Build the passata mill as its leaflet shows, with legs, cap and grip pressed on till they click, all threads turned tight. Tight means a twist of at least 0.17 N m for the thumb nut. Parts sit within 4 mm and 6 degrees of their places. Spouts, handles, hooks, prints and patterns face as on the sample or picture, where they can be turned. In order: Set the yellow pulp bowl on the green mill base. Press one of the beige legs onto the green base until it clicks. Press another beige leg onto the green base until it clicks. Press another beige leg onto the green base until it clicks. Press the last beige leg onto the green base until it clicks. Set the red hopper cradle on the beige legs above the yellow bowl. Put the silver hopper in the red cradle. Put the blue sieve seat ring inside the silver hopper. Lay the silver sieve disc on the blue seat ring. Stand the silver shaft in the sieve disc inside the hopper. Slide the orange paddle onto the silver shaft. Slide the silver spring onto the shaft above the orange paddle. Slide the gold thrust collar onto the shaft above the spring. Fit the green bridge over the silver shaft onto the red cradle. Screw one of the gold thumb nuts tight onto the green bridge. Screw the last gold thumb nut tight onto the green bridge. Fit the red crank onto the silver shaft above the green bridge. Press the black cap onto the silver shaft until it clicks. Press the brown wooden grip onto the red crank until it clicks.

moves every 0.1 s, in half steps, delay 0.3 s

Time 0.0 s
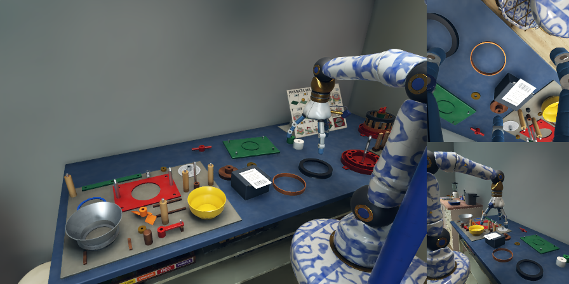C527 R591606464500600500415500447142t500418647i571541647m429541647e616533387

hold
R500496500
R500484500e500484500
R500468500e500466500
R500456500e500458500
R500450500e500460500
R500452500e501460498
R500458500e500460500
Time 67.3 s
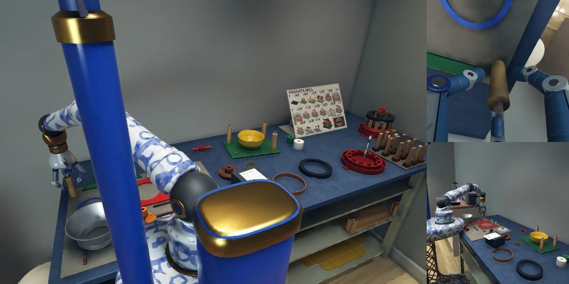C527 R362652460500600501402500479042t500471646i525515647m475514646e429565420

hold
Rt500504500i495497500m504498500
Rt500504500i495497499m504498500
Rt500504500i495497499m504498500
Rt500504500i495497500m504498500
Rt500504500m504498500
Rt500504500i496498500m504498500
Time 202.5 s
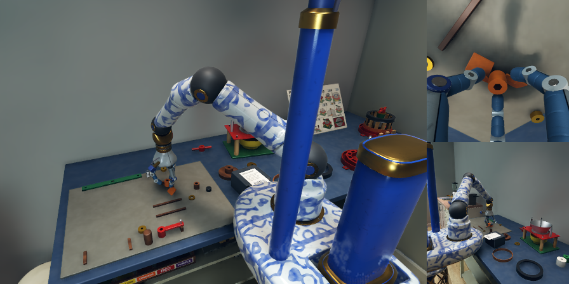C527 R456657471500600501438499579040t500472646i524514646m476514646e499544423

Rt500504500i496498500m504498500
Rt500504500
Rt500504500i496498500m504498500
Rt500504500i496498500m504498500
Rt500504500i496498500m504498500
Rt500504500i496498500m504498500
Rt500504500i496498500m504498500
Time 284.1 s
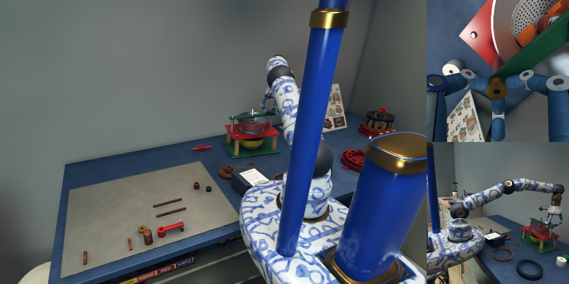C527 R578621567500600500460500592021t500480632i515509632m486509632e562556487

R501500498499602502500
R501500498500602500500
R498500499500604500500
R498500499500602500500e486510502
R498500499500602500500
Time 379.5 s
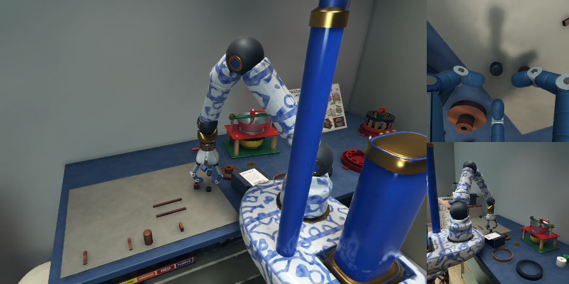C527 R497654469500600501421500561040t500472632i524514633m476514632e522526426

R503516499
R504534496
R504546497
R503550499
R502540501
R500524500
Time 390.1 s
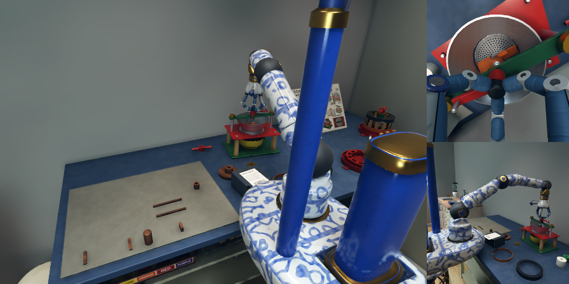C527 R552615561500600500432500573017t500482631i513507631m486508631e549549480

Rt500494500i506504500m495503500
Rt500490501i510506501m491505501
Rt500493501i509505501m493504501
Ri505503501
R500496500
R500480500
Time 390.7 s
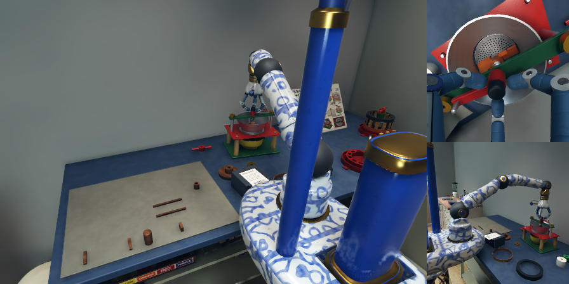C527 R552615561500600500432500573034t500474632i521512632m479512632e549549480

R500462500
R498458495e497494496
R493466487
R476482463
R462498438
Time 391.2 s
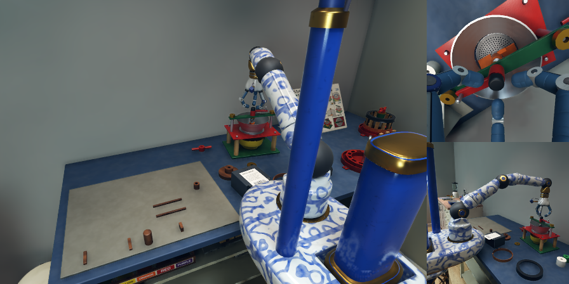C527 R552610560500600500432500573040t500472632i524514633m476514632e550548479

R448506420
R444512411
R443516409
R445516409
R444516411
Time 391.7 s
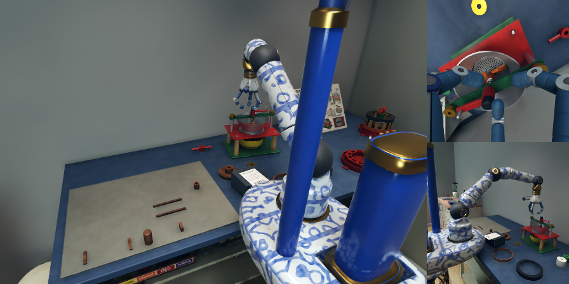C527 R542608545499600500432499573040t500472632i524514633m476514632e542537467

R444518411e487470433
R444520411
R442520410
R444518411
R444518411
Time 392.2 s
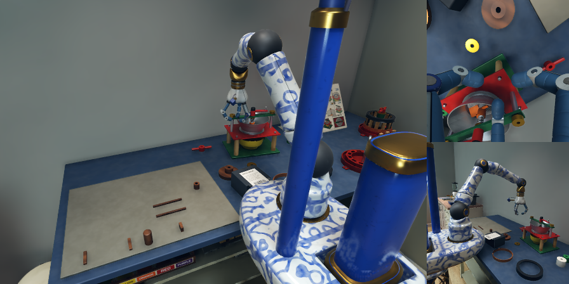C527 R527613520500600500432499573040t500472632i524514633m476514632e538524446

R442520410
R444522411
R446522412
R446522412e496494460
R444522411
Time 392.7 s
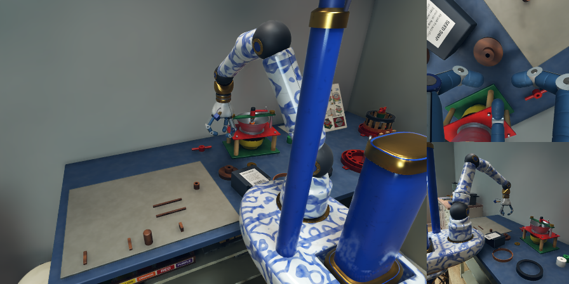C527 R511619495500600500432500573040t500472632i524514633m476514632e539518430

R444522411
R444522411
R444524411
R444524411
R444524411
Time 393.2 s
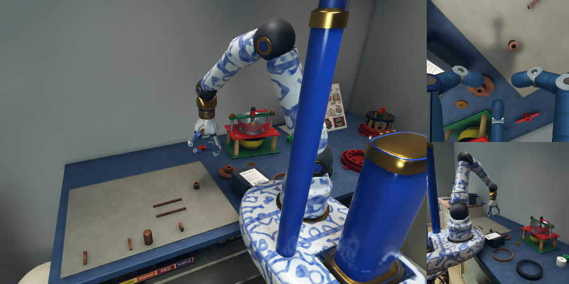C527 R495625470500600500432500573040t500472632i524514633m476514632e538516420

R444524411
R444526411
R444526411e467518459
R446526412
R446528412
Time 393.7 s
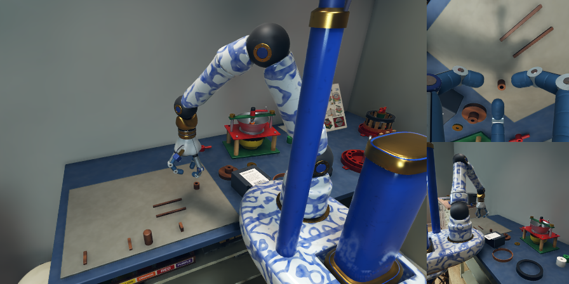C527 R479632446500600500432500573040t500472632i524514633m476514632e533518411

R446528412
R446530412
R447530415
R450532421
R456534428
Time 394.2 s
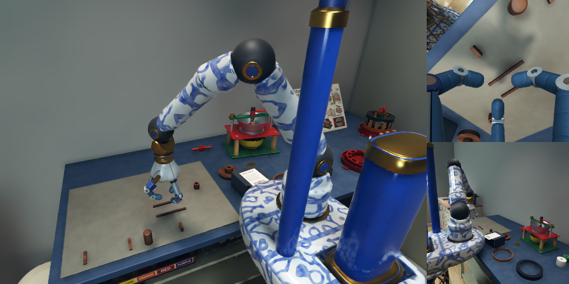C527 R464640421500600501432500573040t500472632i524514633m476514632e523525400

R466530447
R480522470
R493510487
R499502497
hold
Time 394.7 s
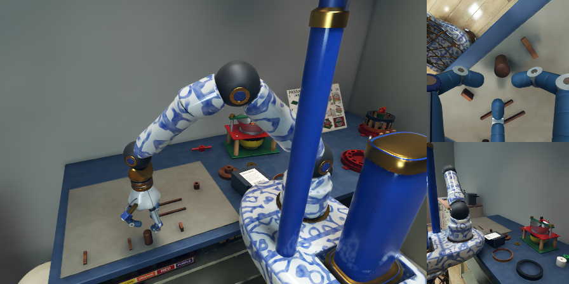C527 R452649402500600501432500573040t500472632i524514633m476514632e514534390

hold
R496516503501500498500
R495532506
R496544504e479528494
R499546502
R500538500
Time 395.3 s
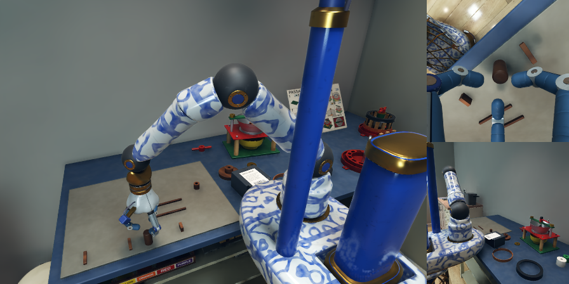C527 R451651402500600501432500573040t500472632i524514633m476514632e513537389

R499524502
R499510502
R502502501
hold
hold
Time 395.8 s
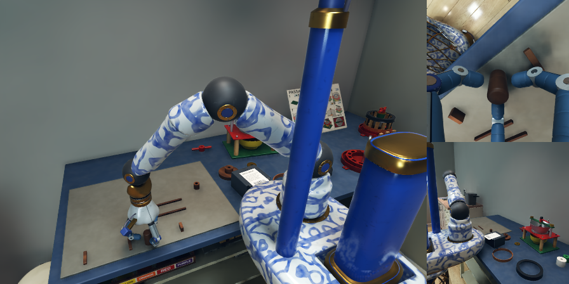C527 R450661402501600501432500573040t500472632i524514633m476514632e508543389

R500500500t500504500i498498500m502499500
Rt500506500i496497500m504498500
Ri496497500
Rt500504500i495498500m504498500
Rt500503500i495498500m504497500
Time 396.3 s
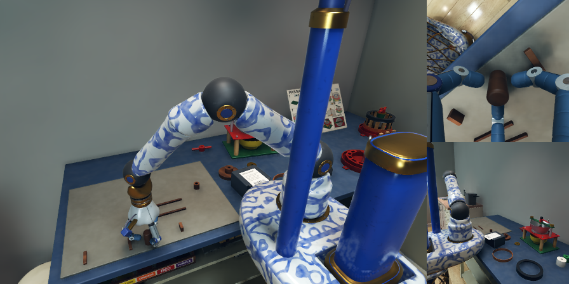C527 R450662402500600501432500573038t500474632i523513633m477513632e508543389

Ri495498500m504497500
Rt500503500i496497500m504497500
Rt500503500i496497500m504498500
Rt500502498i495497497m505498497
Rt500510493i485491488m515492489
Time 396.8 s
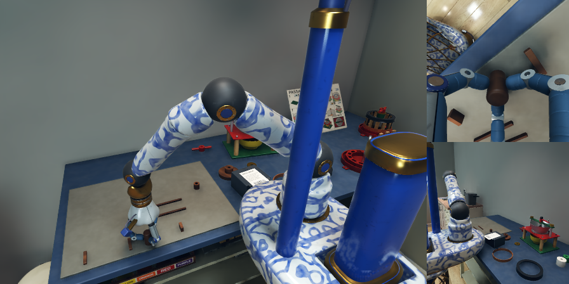C527 R450662402500600501432500573024t500479633i517510633m482510633e508543389

Rt500517487i476487477m523487478
Rt500519486i475486475m525486476
Ri475486476m525486477
hold
Rt500518487
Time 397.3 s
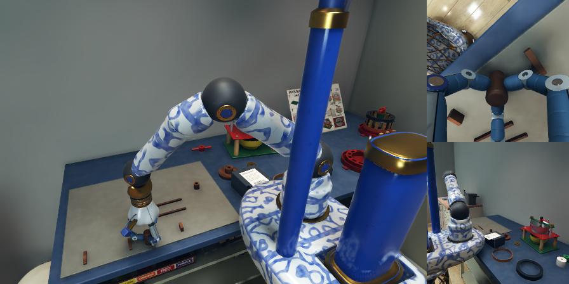C527 R450662402500600501432500573021t500481631i515509632m484509632e508543389

hold
R500496500
R500484500
R503470504
R515462519
R528462539
R542464559
R552462574500498500500
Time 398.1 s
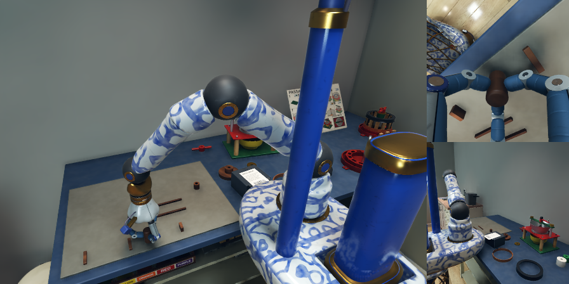C527 R451658403500600501432500573021t500481631i515509632m484509632e509541389

R559462579500496500500
R560462582
R558464581502498501500
R560464582e540466531
R561464583501498498500
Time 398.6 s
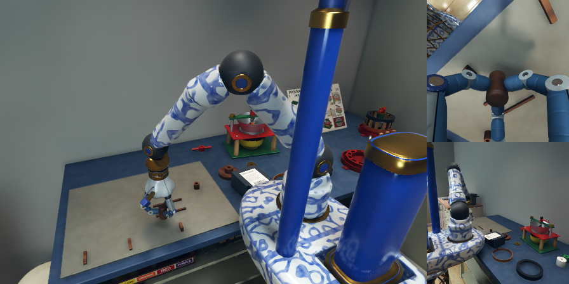C527 R463648419499600500431499572021t500481631i515509632m484509632e518529399

R560466582501496498500
R559466583
R559466583
R560466582500498500500
R560466582
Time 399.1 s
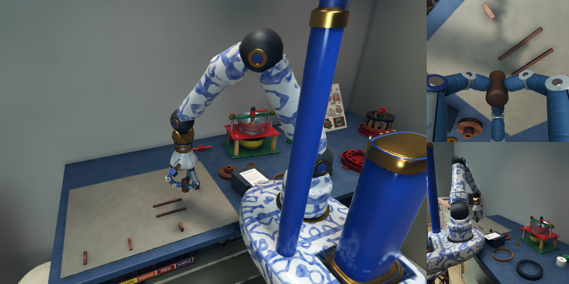C527 R479638441499600501429499570020t500481631i515509632m484509632e530520409

R560468582503498499500
R558468581503498499500
R561468583501496498500
R560468582
R559468583500498500500e508502520
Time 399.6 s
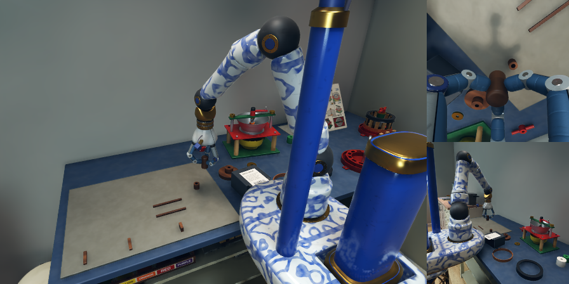C527 R496629464498600500428498569020t500481631i515509632m484509632e541515418

R560470582502498501500e503504521
R560470582
R560470582501498498500
R560470582500496500500
R561470583
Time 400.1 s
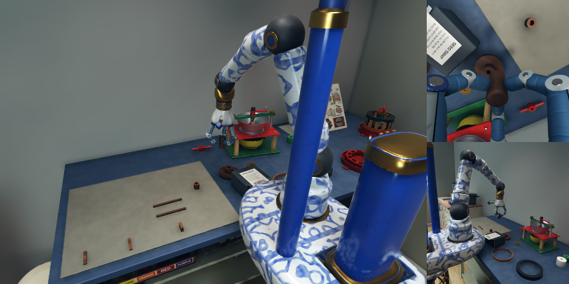C527 R513620487497600500426498567020t500481631i515509632m484509632e545514425

R561470583502498501500
R560470582
R560470582503498499500
R560470582
R561472583500496500500e497532563
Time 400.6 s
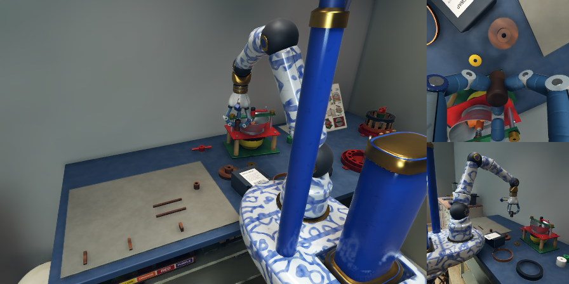C527 R530611510496600500424497565020t500481631i515509632m484509632e545517436

R561474583
R559474583502498501500
R561472583502498501500
R561474583502498501500
R561476583502498501500
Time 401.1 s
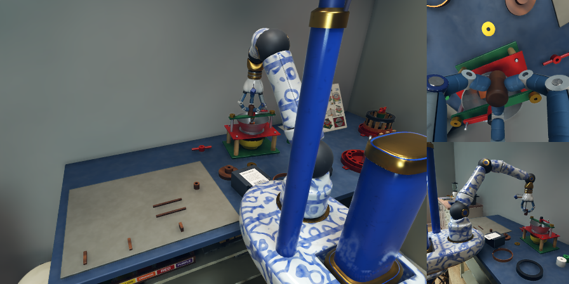C527 R546603533497600500422498563020t500481631i515509632m484509632e545525453

R557480578502498501500
R552484571502498501500
R537492555502498501500
R525500535
R512500517
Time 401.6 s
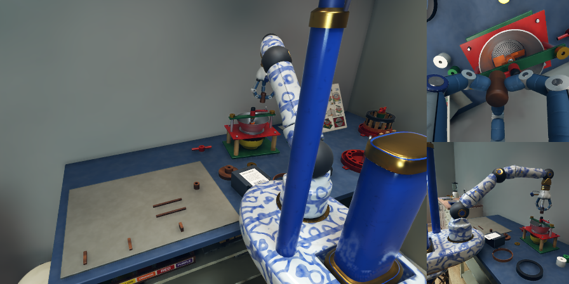C527 R563596555496600500421497561020t500481631i515509632m484509632e555540475

Rm524485477
hold
hold
R498514499
R498530499
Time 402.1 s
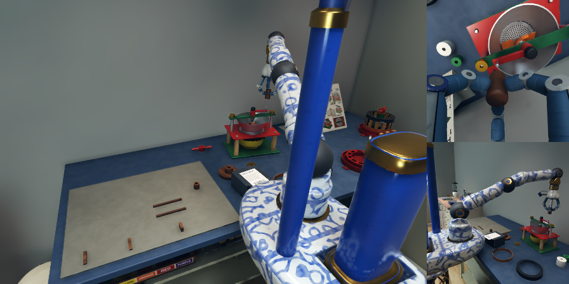C527 R569595564496600500421496561020t500481631i515509632m484509632e565553485

R497540501
R497544501498500499500
R500534500
R500524500
R498518499
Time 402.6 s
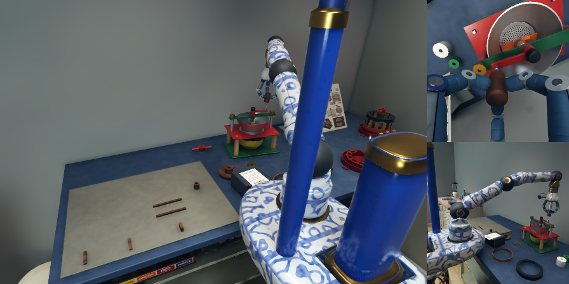C527 R569601564495600500421496561020t500481631i515509632m484509632e563551484

R498516499
R500516500
R500512500
R500508500
hold
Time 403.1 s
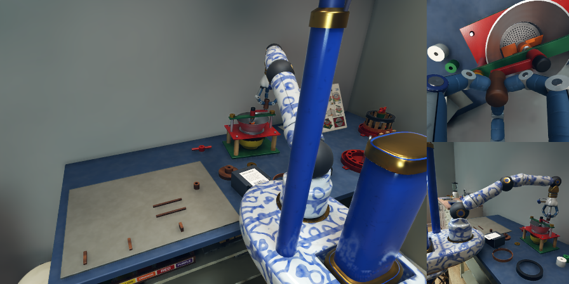C527 R569609564496600499421497561020t500481631i515509632m484509632e561551484

hold
R500504500501500503500
R500510500
R500514500499500502500
R500514500499500502500e495508506
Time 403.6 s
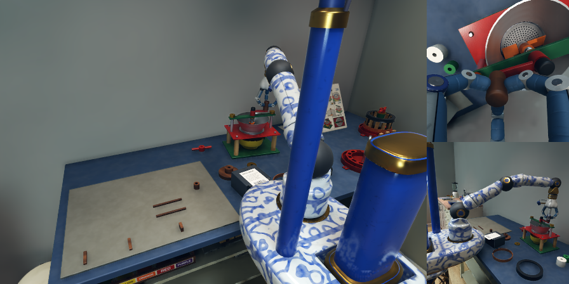C527 R569610564496600500421497561020t500481631i515509632m484509632e560551484

R499518502499500502500
R499522502499500502500i476486478
R497524501499500502500
R496526503499500502500
R495526502
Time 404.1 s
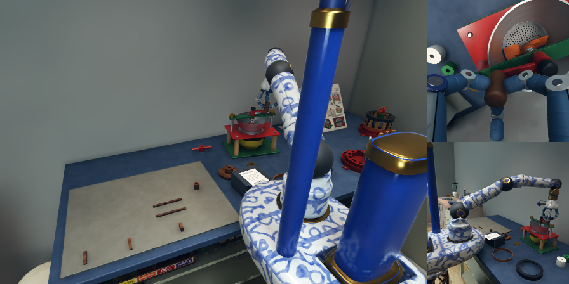C527 R569612564493600500421495561021t500481631i514509631m483508631e560552484

hold
hold
hold
R492512503499500497500
R492502503
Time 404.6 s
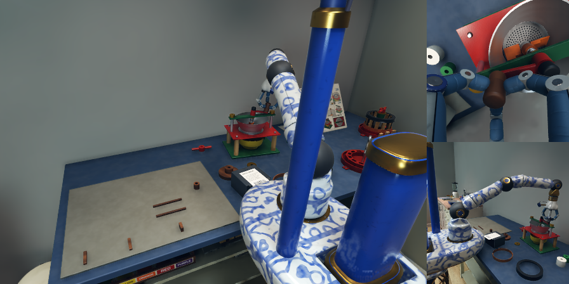C527 R570613564492600500421494561021t500480631i514509629m483507631e561552484

R493496501500500496500
R493492501500500496500
R496492500
hold
R500498500501500498500i475486477
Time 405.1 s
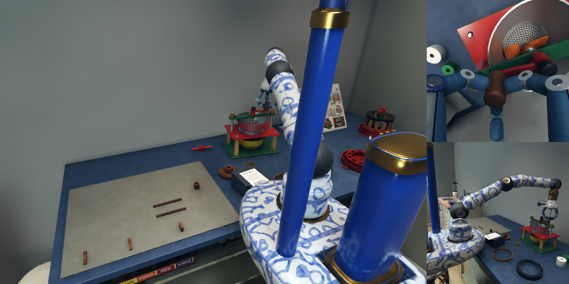C527 R569612564494600500420496560021t500480631i514508631m483507631e560552484

hold
R500500500
hold
R498498499500500496500
R494494499503500490500
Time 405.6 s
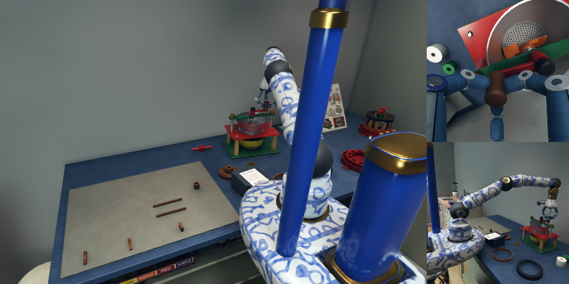C527 R568611564496600500420497560021t500480631i514508631m483508631e559551484

R491492500504500488500
R492492498503500486500
R491492500504500484500i475486475
R489490499504500484500
R492492498503500486500
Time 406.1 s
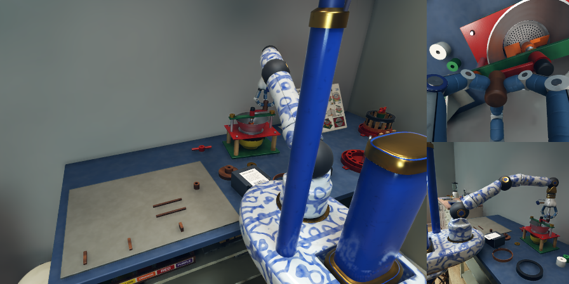C527 R568610564503600501420501560021t500480632i514508632m483508632e556550483

R494494499503500490500
R496496500
R497500501501500498500
hold
hold
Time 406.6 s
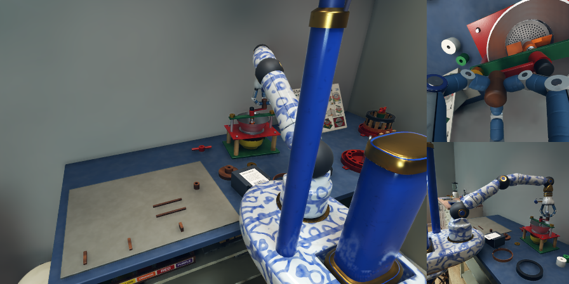C527 R566608564515599504421509560021t500480632i514508631m483508632e550549480

R502502501500500504500
R506506501497500510500
R510510503495500513500
R510510503497502514500
R510508503498502513500
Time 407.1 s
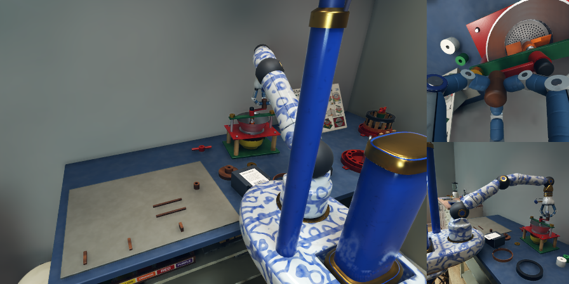C527 R566608564512599504421508560021t500480632i514508631m483508632e550549480

R508506502499500511500
R504504502499500506500
R502500501499500502500
R500500500
hold
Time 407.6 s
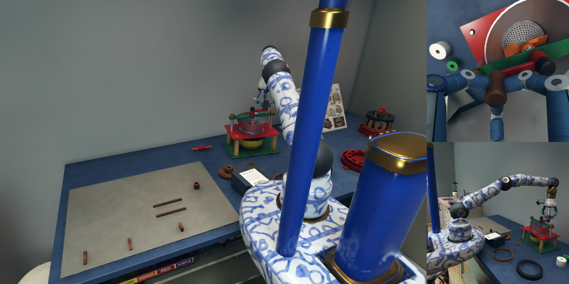C527 R568610564501600501420500560021t500480632i514508631m483508632e557551483

Rt500515491i479489482m520489485
Rt500505497i492496495m508496496
Rt500499500i500500501m500500501
Rt500498500i501500500m499501500
Rt500498500i502501500m498501500
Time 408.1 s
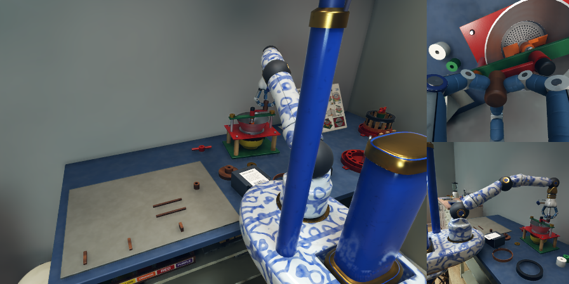C527 R568610564500600501420500560021t500480632i514508631m483508632e557551483

Rt500498499i502501499m498501499
Rt500495500i507504500m495503500
Rt500492500i509505500m493505500
Rt500494501i508504501
Rt500497501
R500496500
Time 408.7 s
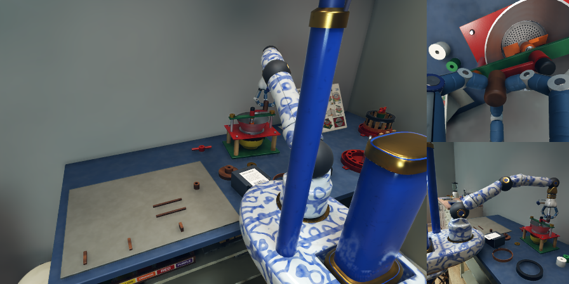C527 R568610564500600501420500560026t500477632i516510632m481509632e557551483

R500480500m500501500
R501460498
R501432498
R503412495497500501500
R510414480
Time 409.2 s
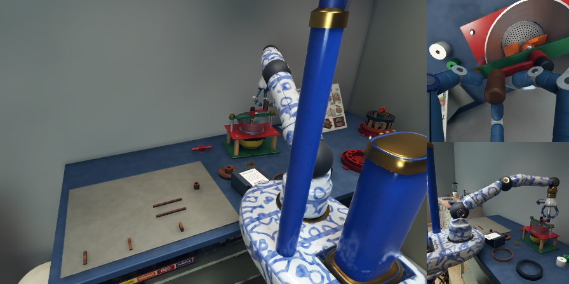C527 R568608565501600501420500561042t500471633i525514632m474514632e558551483

R516426468
R513442466
R509466478
R505486491
R502496496
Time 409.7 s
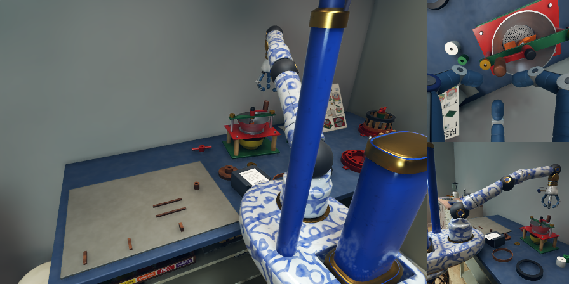C527 R570588561500600500420500561042t500471633i525514632m475514632e564549483

hold
hold
hold
hold
hold
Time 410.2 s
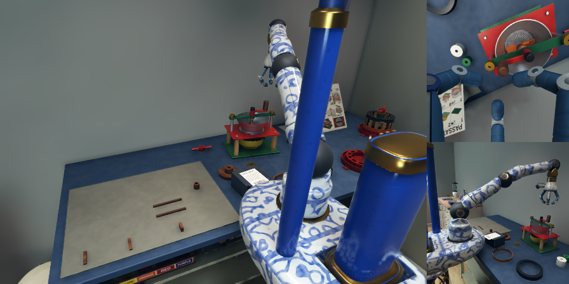C527 R571583558500600500420500561042t500471633i525514632m475514632e564545481

hold
hold
hold
hold
hold
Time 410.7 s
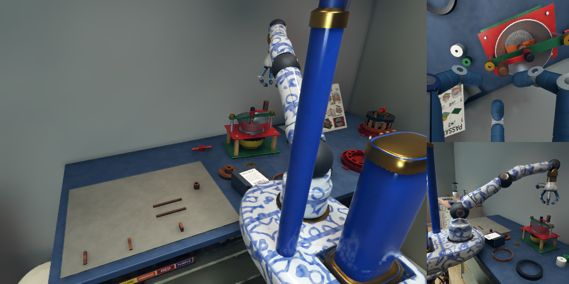C527 R571583558500600500420500561042t500471633i525514632m475514632e564546481

hold
hold
hold
hold
hold
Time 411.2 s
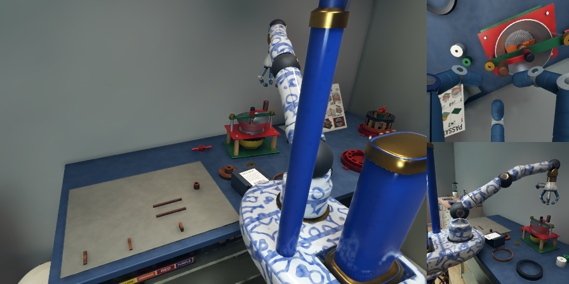C527 R571583558500600500420500561042t500471633i525514632m475514632e564546481

done
